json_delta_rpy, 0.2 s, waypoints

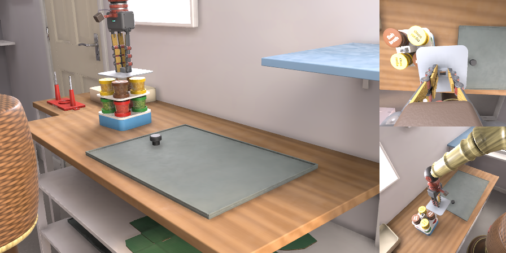R 593 114 1040, 1 -1 -100, 7 -100 1, 27. Base. Camera -173 -1149 1259, 61 74 -29, 76 -64 -4

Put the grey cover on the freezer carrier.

{"arm": {"position": {"x": 24.6, "y": 52.6, "z": 16.0}, "rotation": {"roll": 0.4, "pitch": 0.0, "yaw": 0.9}, "grip": 0.00}, "base": {"forward": 0.2, "left": -0.1, "turn_left": 0.0}}
